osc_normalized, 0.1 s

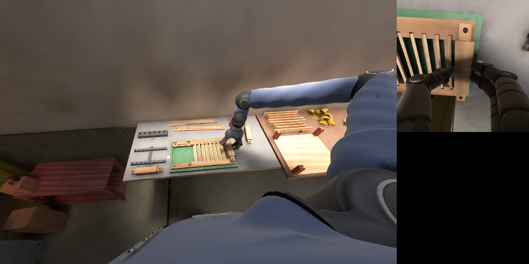R 552 -363 71, -7 5 -100, -18 -98 -4, 31, tips 0 -28 175, 15 26 177, -15 26 178. Base. Head -15 50. Camera 129 -29 836, 61 -16 -77, -26 -97 0

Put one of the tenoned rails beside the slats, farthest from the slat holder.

[-0.005, 0.004, -0.017, 0.002, -0.042, -0.003, 0.78, 0.000, 0.000, 0.000, 0.000, 0.000, 0.000, 0.000, 0.000, 0.000, 0.000, 0.000, 0.000, 0.000, 0.000]
